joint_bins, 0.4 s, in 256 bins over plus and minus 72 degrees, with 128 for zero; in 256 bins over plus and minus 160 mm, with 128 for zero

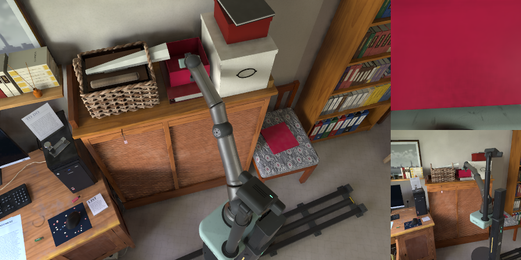R joints 27 48 41 24 -44 65 15, 784 -265 1371, 67 -31 -67, 42 91 0, 13. Torso joints 576. Base. Camera -219 470 2602, 42 -33 -84, -63 -77 -2

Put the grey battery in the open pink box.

127 129 128 126 128 129 128 140 128 128 128 128
